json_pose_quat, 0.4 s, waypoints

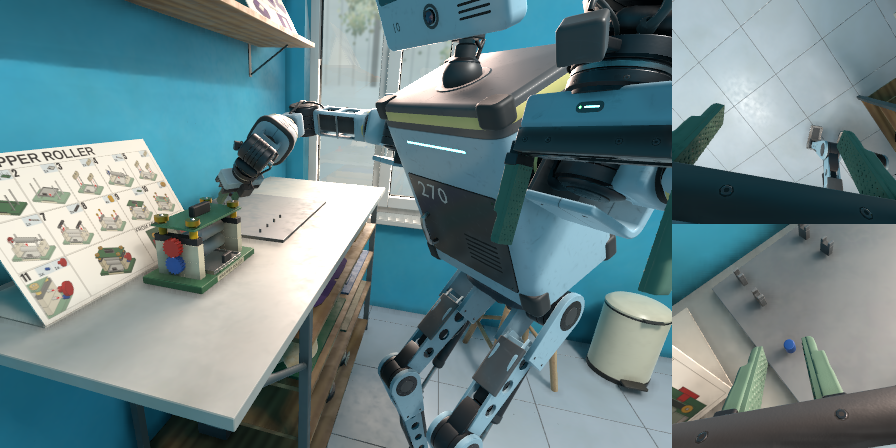R 496 -458 105, 27 -66 -70, -93 -38 0, 35. L 350 395 267, 19 8 -98, 1 -100 -8, 110. Base. Camera 633 557 370, -40 -86 -32, -91 41 4
{"right": {"position": [0.496, -0.458, 0.105], "rotation": [0.216, 0.766, -0.513, 0.320], "gripper": 0.035}, "left": {"position": [0.350, 0.395, 0.267], "rotation": [0.041, -0.994, -0.002, -0.097], "gripper": 0.110}, "base": [0.000, 0.000, 0.000]}

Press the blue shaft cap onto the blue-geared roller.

{"right": {"position": [0.506, -0.484, 0.060], "rotation": [0.215, 0.767, -0.513, 0.320]}, "left": {"position": [0.350, 0.394, 0.267]}, "base": [0.000, 0.001, 0.000]}
